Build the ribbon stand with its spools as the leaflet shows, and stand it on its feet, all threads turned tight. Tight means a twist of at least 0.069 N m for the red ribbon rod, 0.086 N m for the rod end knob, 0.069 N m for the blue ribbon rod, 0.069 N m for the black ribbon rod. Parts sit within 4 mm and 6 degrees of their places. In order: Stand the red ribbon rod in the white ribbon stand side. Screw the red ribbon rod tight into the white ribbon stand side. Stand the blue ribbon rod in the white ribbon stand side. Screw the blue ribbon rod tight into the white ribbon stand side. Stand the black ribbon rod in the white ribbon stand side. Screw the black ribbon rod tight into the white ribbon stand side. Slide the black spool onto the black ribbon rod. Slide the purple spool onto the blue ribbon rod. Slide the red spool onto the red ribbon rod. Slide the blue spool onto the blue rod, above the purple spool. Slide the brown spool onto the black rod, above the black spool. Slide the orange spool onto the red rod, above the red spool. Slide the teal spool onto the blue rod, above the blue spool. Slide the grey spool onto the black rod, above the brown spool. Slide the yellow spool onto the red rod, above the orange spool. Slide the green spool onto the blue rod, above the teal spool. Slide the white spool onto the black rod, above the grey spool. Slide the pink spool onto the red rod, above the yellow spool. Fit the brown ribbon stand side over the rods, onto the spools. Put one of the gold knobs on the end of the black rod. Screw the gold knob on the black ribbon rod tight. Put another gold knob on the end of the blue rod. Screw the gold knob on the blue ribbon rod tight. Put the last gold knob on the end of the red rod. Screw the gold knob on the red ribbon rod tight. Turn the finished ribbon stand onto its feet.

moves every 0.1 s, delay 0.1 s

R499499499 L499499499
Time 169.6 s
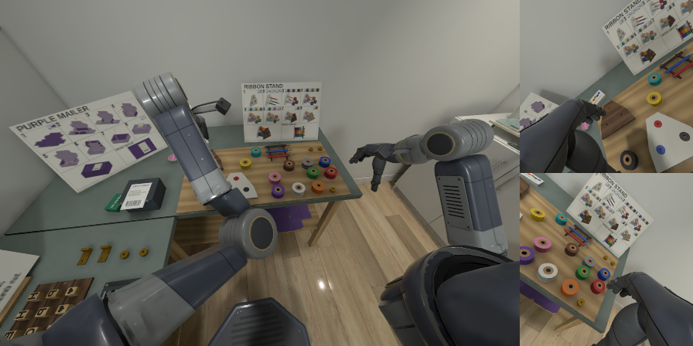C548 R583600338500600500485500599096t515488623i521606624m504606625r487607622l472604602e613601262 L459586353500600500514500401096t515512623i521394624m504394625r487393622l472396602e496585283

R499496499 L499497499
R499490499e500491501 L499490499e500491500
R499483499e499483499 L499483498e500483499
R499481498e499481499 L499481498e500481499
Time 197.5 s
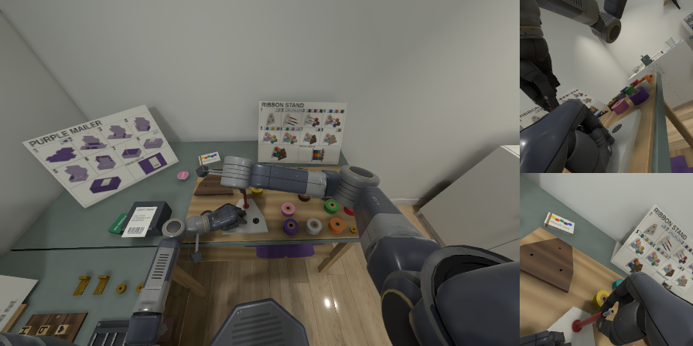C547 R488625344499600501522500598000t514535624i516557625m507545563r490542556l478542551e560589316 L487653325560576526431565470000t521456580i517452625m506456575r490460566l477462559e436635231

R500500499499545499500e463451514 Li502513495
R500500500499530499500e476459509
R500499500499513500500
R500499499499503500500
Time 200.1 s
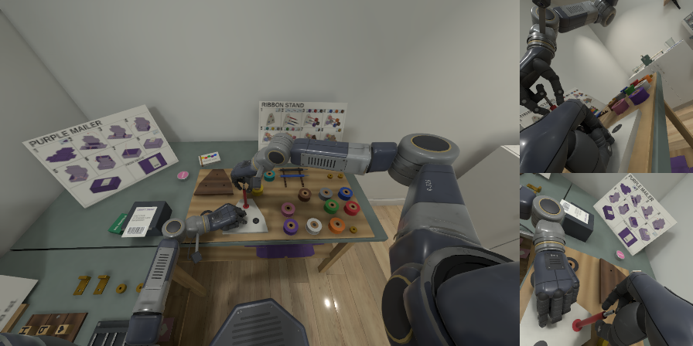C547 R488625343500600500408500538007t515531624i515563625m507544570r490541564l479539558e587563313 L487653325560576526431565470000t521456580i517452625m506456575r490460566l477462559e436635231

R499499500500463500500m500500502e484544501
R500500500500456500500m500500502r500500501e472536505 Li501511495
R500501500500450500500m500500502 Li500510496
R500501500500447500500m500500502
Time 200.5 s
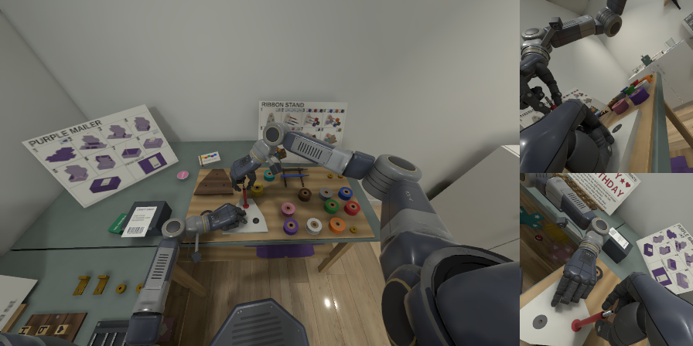C547 R488625343500600500402500481007t515531624i515563625m507544572r490541566l478539559e580578314 L487653325560576526431566470000t521456580i517451625m506456575r490460566l477462559e436635231

R500500500500453500500e454489514
R499500500500473500500 Li502512495
hold
Li502513495
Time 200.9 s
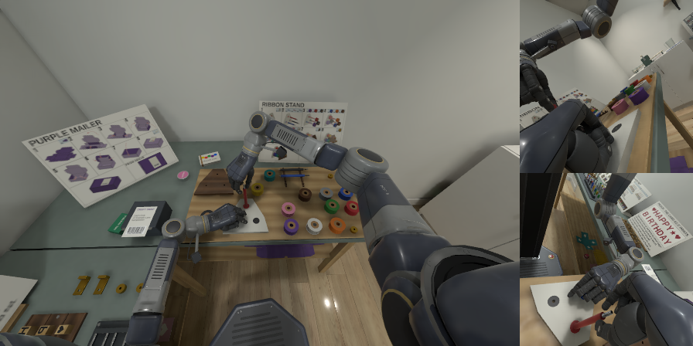C547 R488625343499600500433499426007t515531624i515563625m507543574r490540566l478539559e564577319 L488653325560576526431566470000t521456580i517450625m506456575r490460566l477462559e437635231

Li502513495
Li503514494
Li504516493
R501501501
hold
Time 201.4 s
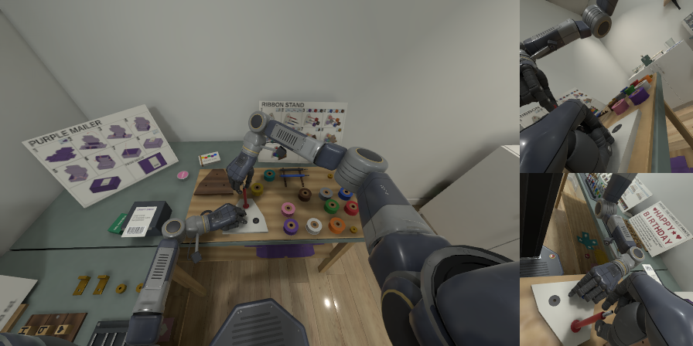C547 R488625343499600500433499426007t515531624i515563625m507543574r490540566l478539559e563577319 L487653325560576526431566470000t521456580i517452625m506456575r490460566l477462559e436635231

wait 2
Rt500503500i500496500
R500500500500501499500
Ri500496500
Rt500503500i500495500
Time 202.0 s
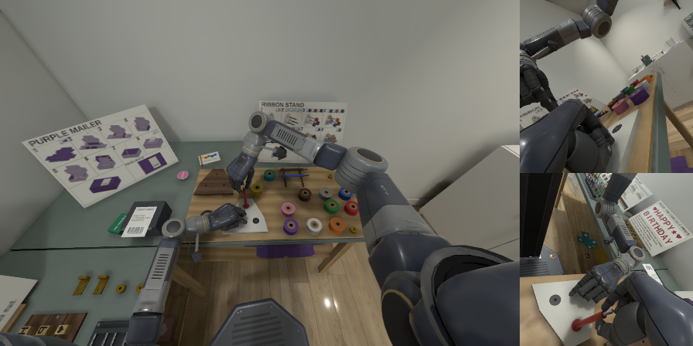C547 R488625343500600500432500426005t515532624i515561625m507543574r490540566l478539559e563576319 L487653325560576526431565470000t521456580i517452625m506456575r490460566l477462559e436635231

R500500500500501500500
Rt500501501i500500499
R500501501500501500500t501505499i501494498m500500499r500500499
R500501501500504500500t501511496i502488495m500500497r500500497l501500497
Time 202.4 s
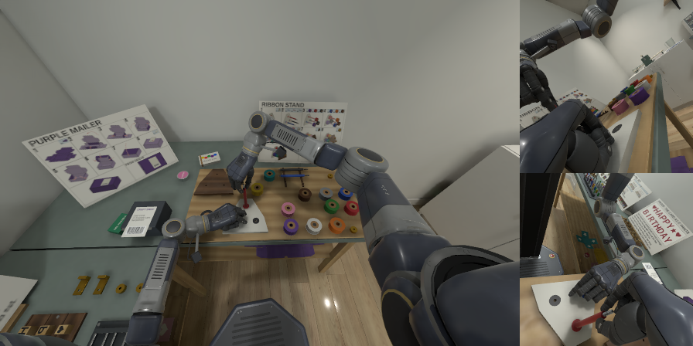C547 R488625344500600500431500427002t515534625i516559625m507544574r490540566l478539559e563576319 L488653325560576526431565470000t521456580i517452625m506456575r490460566l477462559e436635231

R500500500500522500500t502516494i503483494
R501500500501541500500m500500497r500500497e542508488
R501500500501548501500i503484494m500500497r500500497l501500497
R501500500500548501500m500500497r500500497e539499486
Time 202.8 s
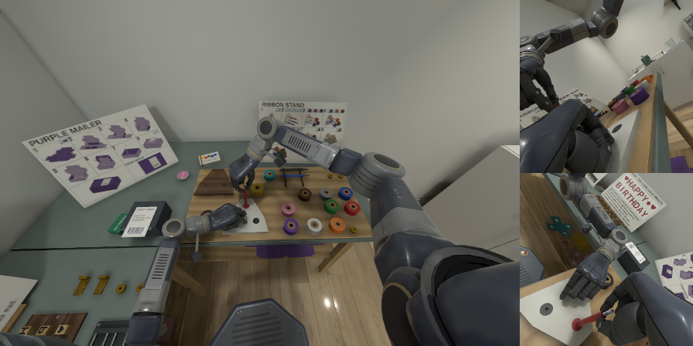C547 R488625344501600500412501453000t515536624i516557625m507544571r490540563l479539557e573579317 L488653325560576526431566470000t521456580i517452625m506456575r490460566l477462559e436635231

R500500500500546501500m500500497r500500497 L500511500
R500499500500543500500m500500497r500500497l500500498
R500499500500540500500
R500500500500539500500m500500497r500501498l500501498e505494499
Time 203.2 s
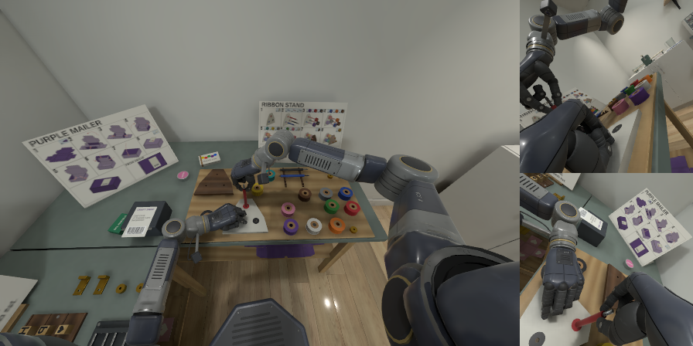C547 R488625344501600500404501528000t514536624i517557625m507544567r491540559l479539554e585576312 L487653325560576526431565470000t521456580i517452625m506456575r490460566l477462559e436635231

R500500499500539500500 Li504516493
R500500499500540500500t504515494m500500497r499501498
R500500500500543500500
R499500500500546500500m500501498r499501499l500501499e467502513
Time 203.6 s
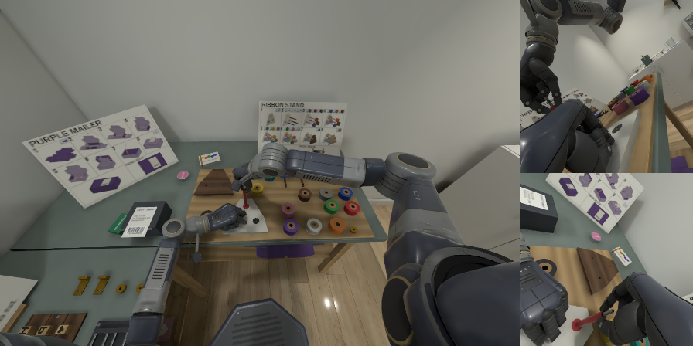C547 R488625344500600500431500572000t514536624i517557625m507544564r490541558l479540552e585575313 L487653325560576526431565470000t521456580i517453624m506456575r490460566l477462559e436635231

R499499500500550500500
R499499500500553499500 Li503514494
R499499500500555499500t504516495r500502499l500501499e444506510 L500510500
R499499500500555499500e444500507
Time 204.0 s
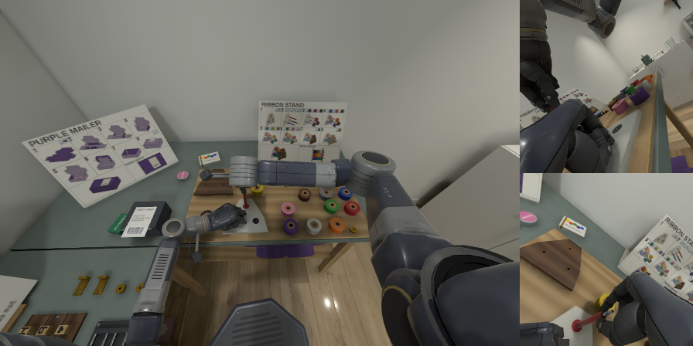C547 R488625344499600500508500600001t514535624i517556625m507545563r490542557l478541551e568578318 L487653325560576526431565470000t521456580i517453624m506456575r490460566l477462559e436635231

R499500499500554499500e447488505 Li503513494
R499500499499550499500e454475504
R499499499499532499500
Li503514494
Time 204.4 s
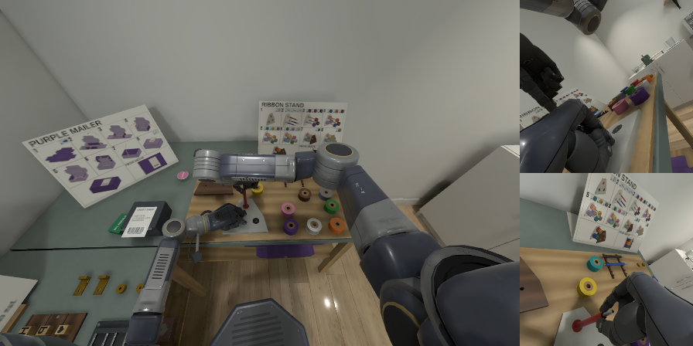C547 R488625344499600501574500567001t514535624i517556625m507545562r490543556l478542550e547574321 L488653325560576526431565470000t521456580i517454624m506456575r490460566l477462559e436635231

hold
hold
R499499500t503509498i501493498e499493501 Li503512495
R499499501500496500500t499500500i500499500e502488502
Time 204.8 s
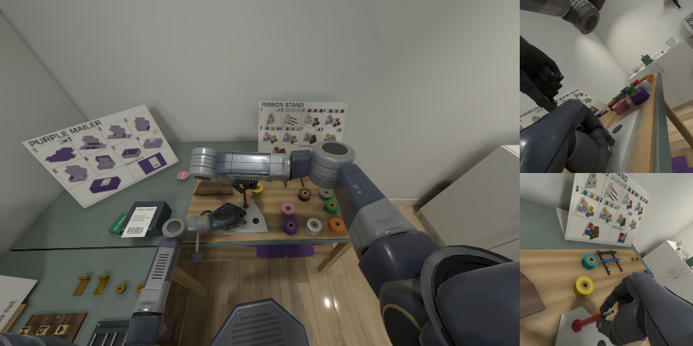C547 R488625343500600500577500564001t514535624i517556625m507545562r490543556l478542550e544573320 L488653325560576526431565470000t521456580i518454624m506456575r490460566l477462559e436635231

R499500501500477500500t500498500i500501500e517488503 Li502511495
R500500500500457500500t501497500i500502500
R501500499499449499500t501497500i500503500e546487501
R501500499499447499500i500503500
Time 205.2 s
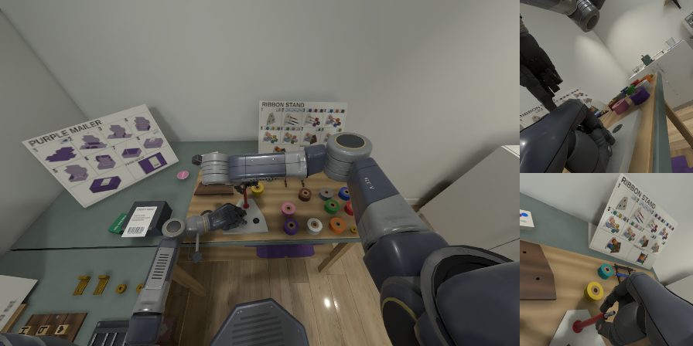C548 R488625344500600500542500591004t514532624i517558625m507545562r490543556l478542550e552568321 L488653325560576526431565470000t521456580i519453624m506456575r490460566l477462559e436635231

R501500499500446500500i499503500m500499503r500498502l500499502e554491492 Li500511495
R501500499500447501500m500499506r500499504l500499503 Le499500501
R501501499500450501500t501500500i499502500r500498507l501498506e545492487
R500501499499453500500i499501500l501499503 Li495510495
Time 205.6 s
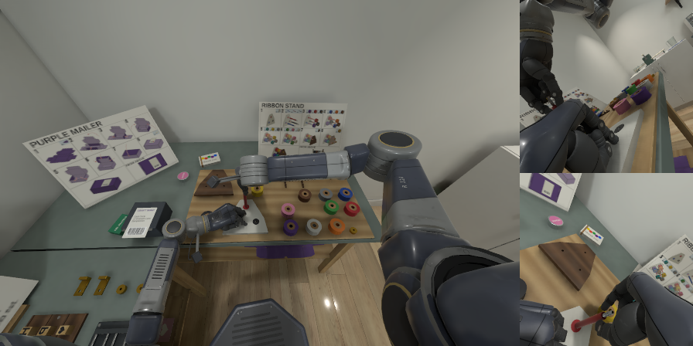C548 R488626343501600500464500593007t514531624i516562626m507544567r490542559l478541553e573564318 L487652325560575526431566469000t521456580i525455624m506456575r490460566l477462559e436634231

R500498500499458500500m500498504r500500504 Li495509496
R500498500500463501500m499498504r500500502l500500502 L500510498i496510495
R500500501500466501500r500500502e510504495 Li499508496
R500500502499466501500m500500502r500500502 Li501509496
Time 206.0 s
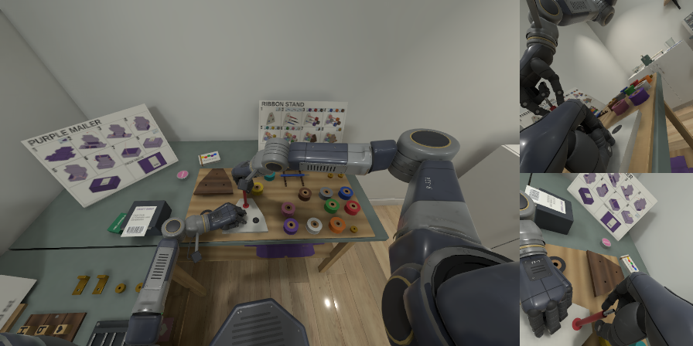C547 R488625343501600501416501555006t515531624i515563626m506542571r490541564l478540556e585561314 L488652325560576526431565470000t521456580i518454624m506456575r490460566l477462559e436635231

R500500502499466501500r500500502l500500502 L499510501i501509496
R499500501500465501500m500501501r500499501 Li502510495
R499500500500462500500m500501501e485535502 Li502510496
R500501500500456499500 L500510501i502510495
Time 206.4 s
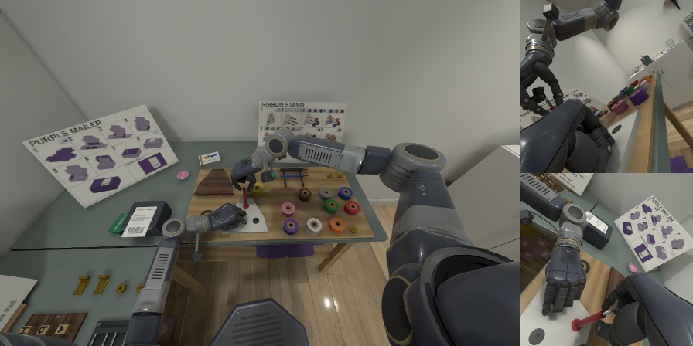C547 R488625344500600500400500506007t515531624i515563626m507542573r490540566l478540559e585569314 L487653325560576526431565470000t521456580i517453624m506456575r490460566l477462559e436635231

R500501499500450500500m500501501l501499501 Li502511495
R499500500500447500500 Li501509496
R499500500500453500500e453491513 Li502511495
R499499500500473500500
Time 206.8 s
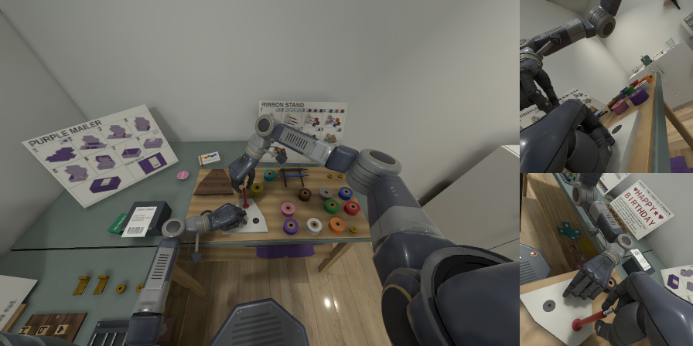C547 R488625344500600500422499437007t515531624i515563626m507543574r490540566l479539560e570577318 L488652324560576526431565470000t521456580i517453624m506456575r490460566l477462559e436635231

hold
hold
hold
Rt500505500i500495500
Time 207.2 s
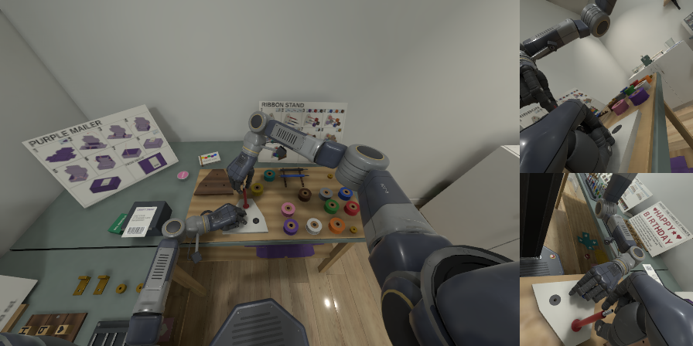C547 R488625344500600500433499426007t515531624i515563626m507543574r490540566l479539560e563575320 L488653325560576526431565470000t521456580i518453624m506456575r490460566l477462559e436635231

R500501500501501499500
Ri501494500
R501500500500501500500i501496500
Rt500506498i501493498l500500499
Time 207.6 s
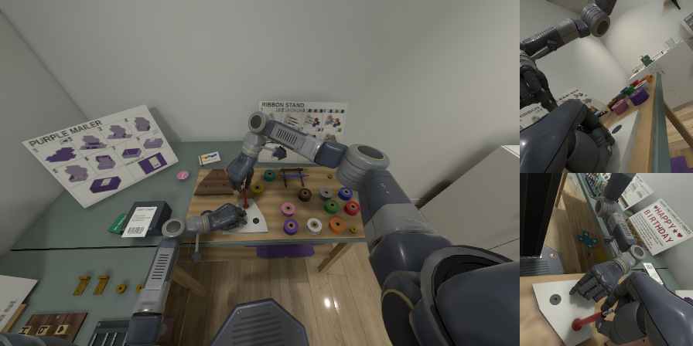C547 R488625344501600500432501427002t515534625i516559626m507543574r490540566l479539560e563575320 L488653325560576526431565470000t521456580i518453624m506456575r490460566l477462559e436635231

R501500500500501500500t501512496i502487495m500500497r500500497l500500498
Rt502517494i503483493l501500497
R501500500500505500500m500500497r500500497
R501500500500522500500i503483493m500500497r500500497l501501497
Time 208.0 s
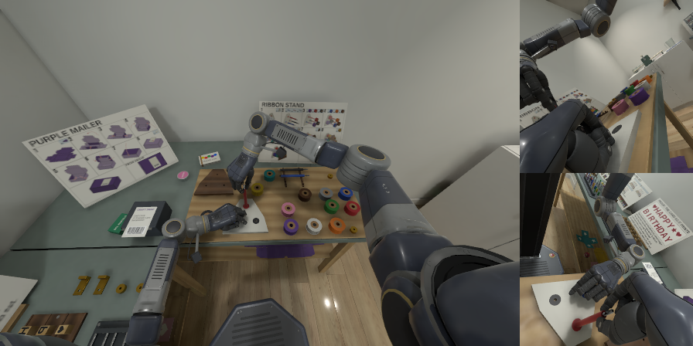C547 R488625344500600500431501428000t515536624i516557626m507543571r490540563l479539557e564575320 L488653325560576526431565470000t521456580i518453624m506456575r490460566l477462559e436635231

R501500500500540500500t502516494m500500497r500500497e540507489
R501500500500548501500m500500497r500500497l500500498 Li502512495
R501500500501549501500t503516494m500500497r500500497l500500498e540496486
R500500500501546501500 Li502511495
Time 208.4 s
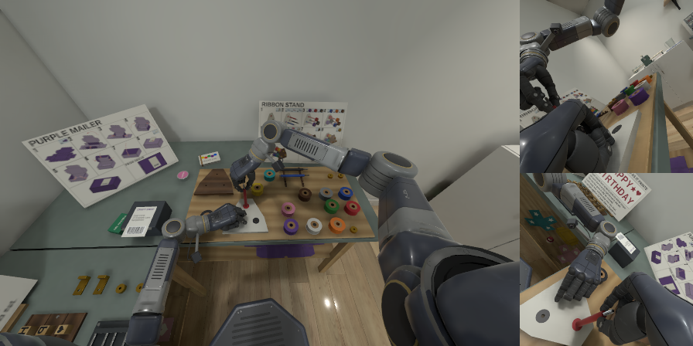C547 R488625344501600500402501479000t514536624i517557626m507543568r490540560l479540555e577577316 L488652325560576526431565470000t521456580i517453624m506456575r490460566l477462559e436635231

R500500500500542501500t504516495m500500497r500501498l500501498 Li501509496
R500500500500539501500
R500500500500538500500
R500500499500538500500m500501498r500501499l500501499e496493503
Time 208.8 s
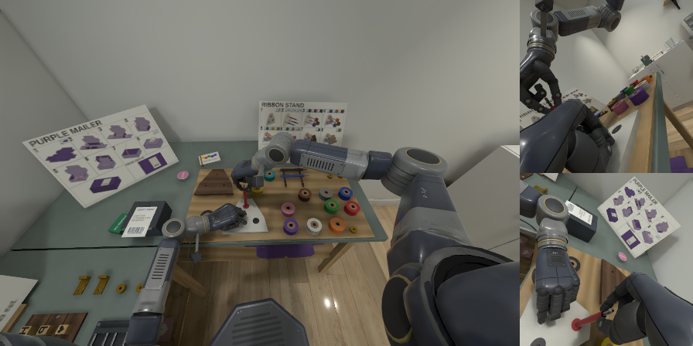C547 R488626344500600500408500540000t515536624i517557625m507544565r490540558l479540552e587571312 L488653325560576526431565470000t521456580i517453624m506456575r490460566l477462559e436635231

R500501499500538500500
R500500500500542500500
R499500500500546500500t504516494m500501499r499501499l500501499e470502513
R499500500500549500500
